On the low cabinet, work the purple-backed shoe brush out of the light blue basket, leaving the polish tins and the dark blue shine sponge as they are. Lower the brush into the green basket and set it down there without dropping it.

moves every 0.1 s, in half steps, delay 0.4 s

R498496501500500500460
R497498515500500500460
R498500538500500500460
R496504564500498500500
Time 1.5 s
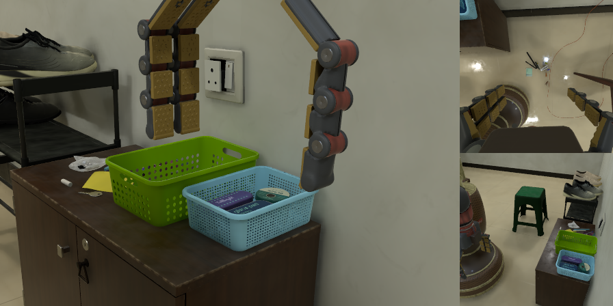C517 R505525339500600500567500425132e430384337

R498506583502498499460
R498510599503498501460
R497512611503498501460
R497516616503498501460
R497516616503496501460
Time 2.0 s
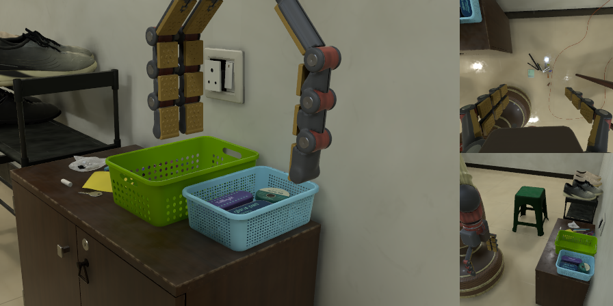C517 R505526346499600500567500426124e430384341

R496518614503496501460
R496520614503498501460
R496522614503498501462
R496524614503498501500
R496526614504498500500
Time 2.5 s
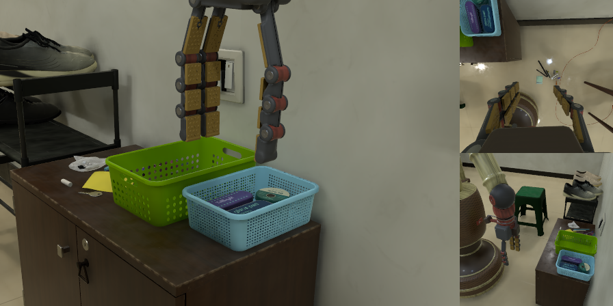C517 R505531378498600501569502427075e433389355

R496530614504498500500
R497530611503496501500
R499532610503496501500
R498536608
R498538608504498500500
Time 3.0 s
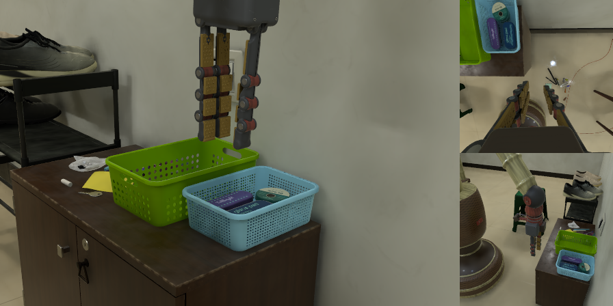C517 R505538408497600502570503429032e436398371

R497542607
R499546606504498500500
R499552603
R500556600503498501500
R498558588503498501500
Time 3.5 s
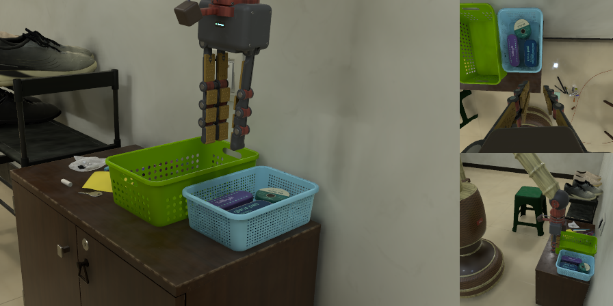C517 R504548437496600503572505431032e439412388

R499556573
R501546552
R499536532
R501520515
R500508504
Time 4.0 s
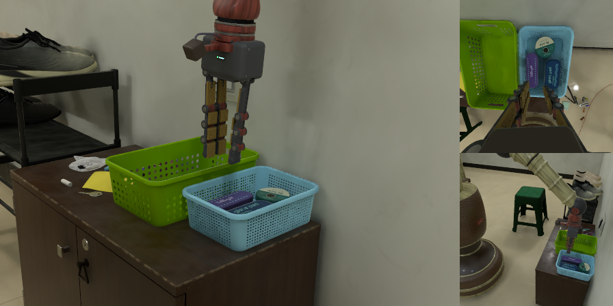C517 R504563463494600503573506432032e440434403

R502498499
hold
hold
hold
hold
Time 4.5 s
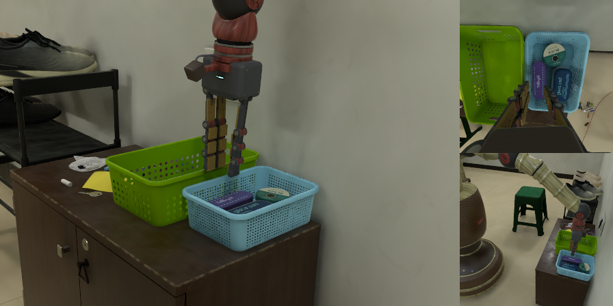C517 R504570470495600504573507432032e440446407

R500492496
hold
hold
hold
hold
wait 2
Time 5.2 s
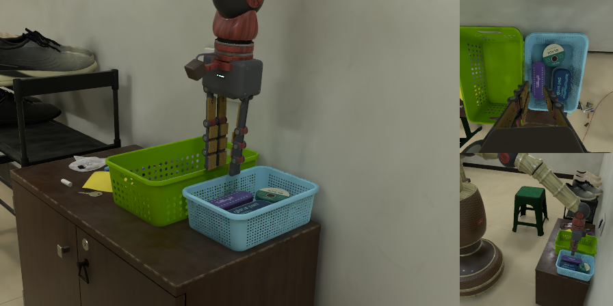C517 R505570469495600505573507432032e440445407

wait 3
R502514492502502499500
R508534486
R507552484500504500500
R505550493
R502540495
R501526497
R499514498
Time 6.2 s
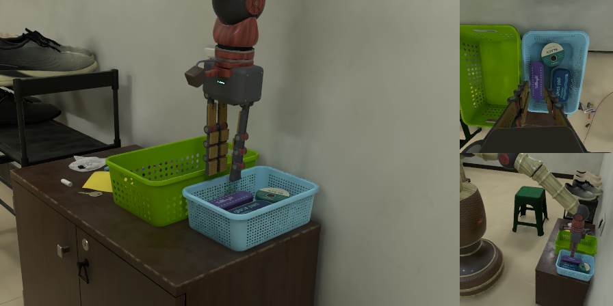C517 R505572468495600505572507431032e441448407

R498510496
R502504492
R507502487
R509502484
R508500482
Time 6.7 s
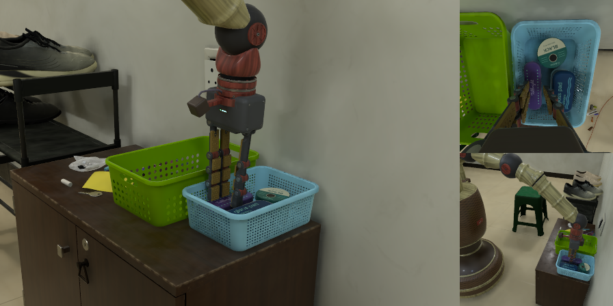C517 R506583467495600505571507430032e442457407

R504496486
R499490494500500500507
R490488503494500494500
R485488510490500490512
R488490511
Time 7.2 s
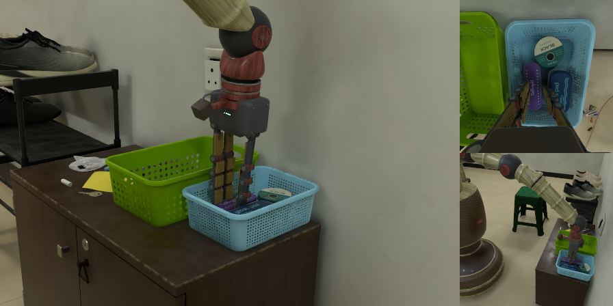C517 R508584465495600505571507430033e443458405

R496494505
R499496498
hold
hold
hold
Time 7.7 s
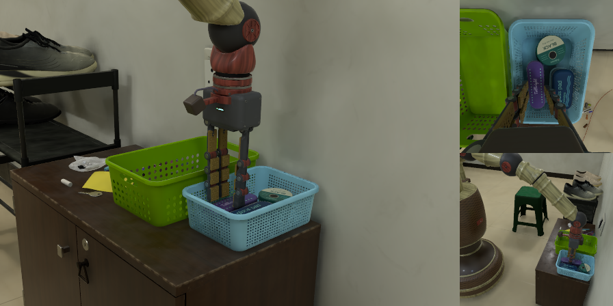C517 R507583466500600500571501430041e441455408

hold
R501504497499498498500
R501510497499496498500
R498512496
R499508498
hold
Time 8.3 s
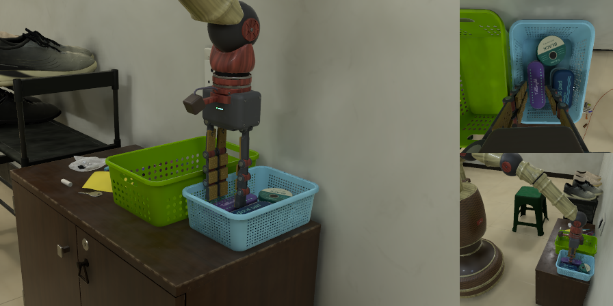C517 R506583466500600500571501430044e441455408

hold
hold
R498496496500500500492
hold
hold
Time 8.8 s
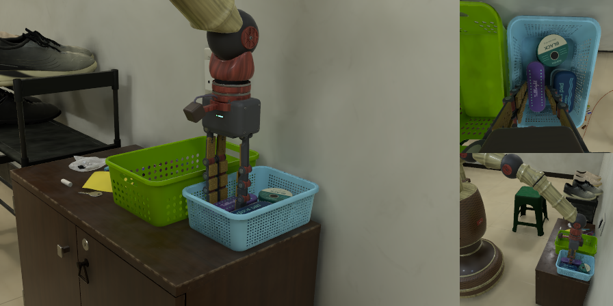C517 R507586466500600500573500431044e441458408

hold
hold
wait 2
R499496498500500500495
hold
hold
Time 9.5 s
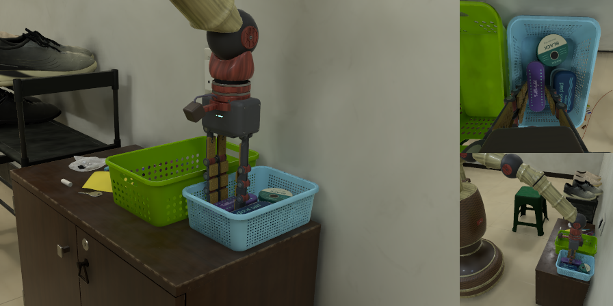C517 R507586466500600500573500431041e441458408

R499482498
R499466498
R500442500
R500424500
R496406502
R489398508
R471410530
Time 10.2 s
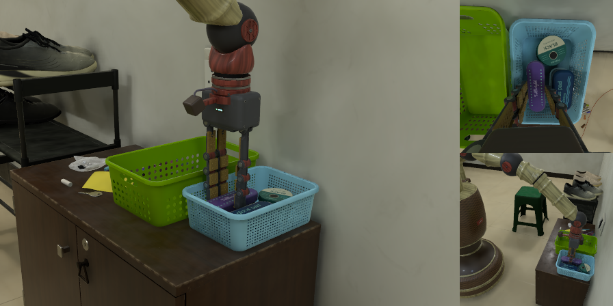C517 R507582466500600500573499431040e440455408

R454432550
R438464566
R433488573
R436506570
R443512563503500501500
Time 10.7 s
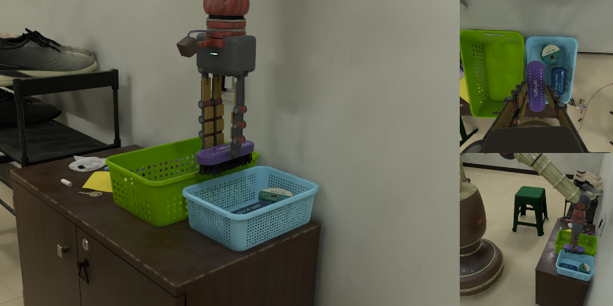C517 R503560470501600500573500431040e437437408

R456514549
R468516533
R483510514
R495500503
hold
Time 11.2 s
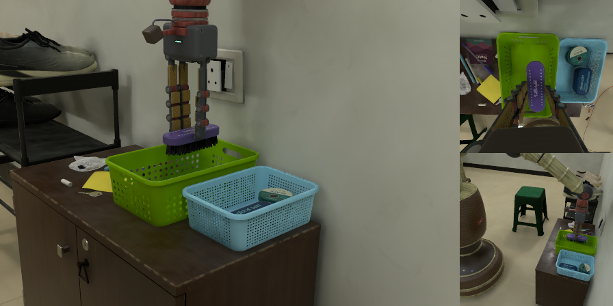C517 R487559489500600500572499431040e428438417

hold
R499518498
R499540498
R498566496
R501572497
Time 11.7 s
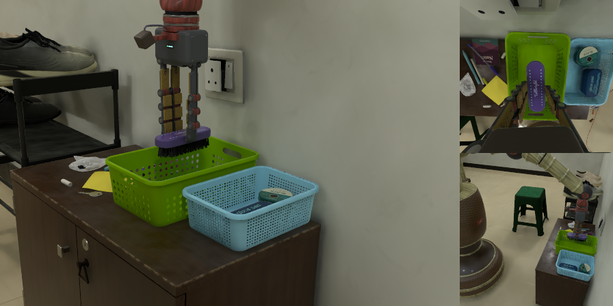C517 R484562492500600500573500431040e426441420

R498570496
R498558496
R498540496
R499526498
R499514498
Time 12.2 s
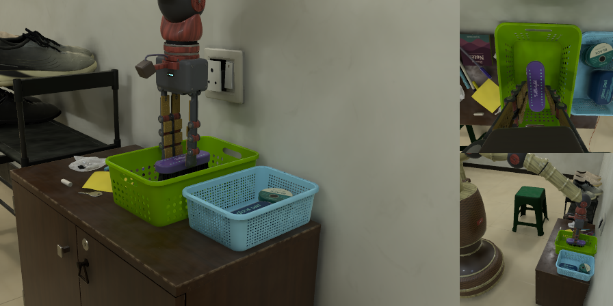C517 R484576492500600500572500431040e427452421

R499508498
hold
hold
hold
R498498496500500500510
